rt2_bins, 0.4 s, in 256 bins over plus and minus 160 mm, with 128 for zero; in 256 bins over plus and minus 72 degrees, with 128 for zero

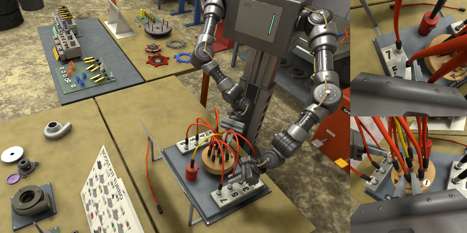R 542 155 944, 81 17 -57, 20 -98 -1, 15. L 678 279 923, 35 -53 -78, -84 -55 -1, 15. Base. Camera 1336 498 1876, -57 -47 -68, -65 76 2

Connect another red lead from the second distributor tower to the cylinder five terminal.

0 128 128 115 128 128 128 255 128 128 115 128 128 128 255 128 128 128
